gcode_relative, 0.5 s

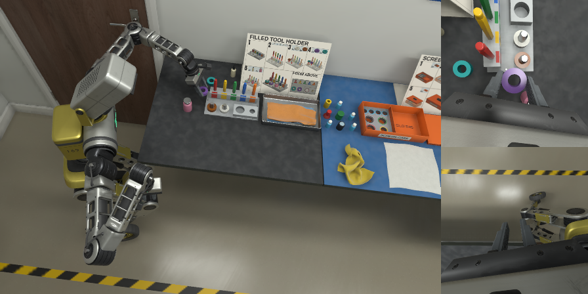R 208 -326 182, 0 0 -100, -100 7 0, 25. L 514 222 105, 36 -21 -91, -51 -86 0, 48. Base. Camera 317 -815 1387, 15 48 -87, 98 -20 6

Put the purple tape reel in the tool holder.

T2 G91 G1 X51.0 Y-40.6 Z5.1 A0.0 B-0.1 C16.8 S37.7
